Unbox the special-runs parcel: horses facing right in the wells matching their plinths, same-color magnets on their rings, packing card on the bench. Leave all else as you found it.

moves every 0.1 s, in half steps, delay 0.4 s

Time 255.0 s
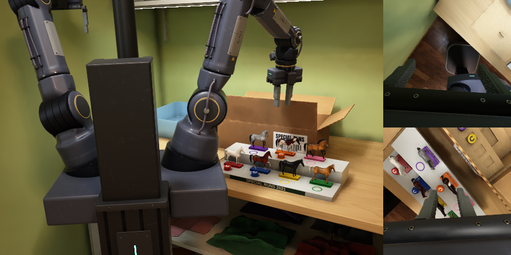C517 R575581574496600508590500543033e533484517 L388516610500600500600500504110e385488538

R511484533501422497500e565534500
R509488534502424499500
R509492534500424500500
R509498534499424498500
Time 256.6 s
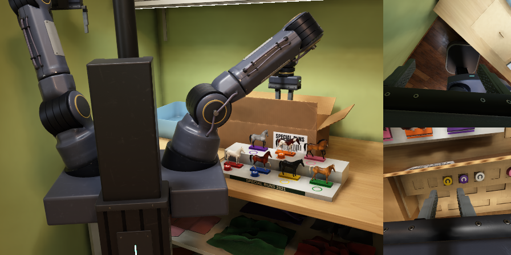C517 R583598603497600495416501554033e578518530 L388516610500600500600500504110e385488538

hold
hold
R499524498e510520502
R499550498503502501500
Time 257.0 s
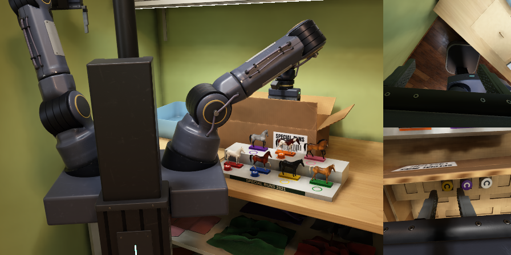C517 R583607604498600495414501552033e580523532 L388516610500600500600500504110e385488538

R499554498
R499538498
R497520499
hold
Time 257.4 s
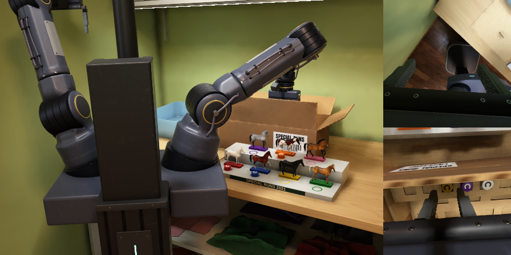C517 R583610604497600495414500552033e581525532 L388516610500600500600500504110e385488538

hold
R498498496
R498498496500500500487
hold
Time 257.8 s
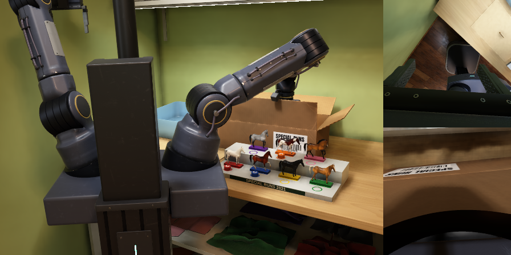C517 R583618604497600496415500552033e583529533 L388516610500600500600500504110e385488538

hold
hold
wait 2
R499492498500500500497
R499466498
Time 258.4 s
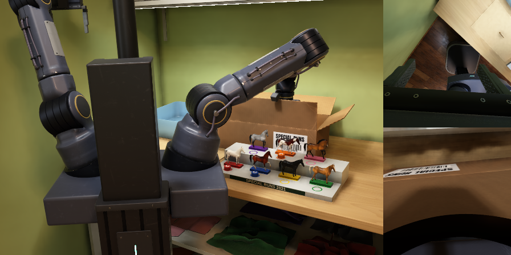C517 R583618604497600496415500552023e583529533 L388516610500600500600500504110e385488538

R498434496500502500500
R497406495500506500500
R497394490500510500500e474448477
R496386484500518500500e470444473
R494390476500528500500e464442469
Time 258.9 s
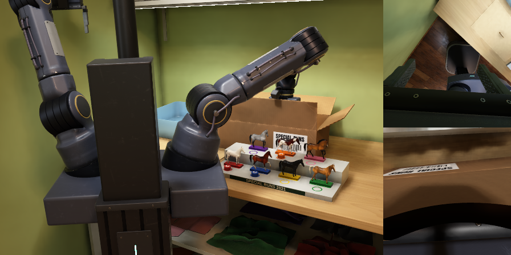C517 R583613604497600496415500553023e583528533 L389516610500600500600500504110e385488538

R490392464500542500500e454436463
R489402454500554500500
R486422444500568500500
R485448438498576501500
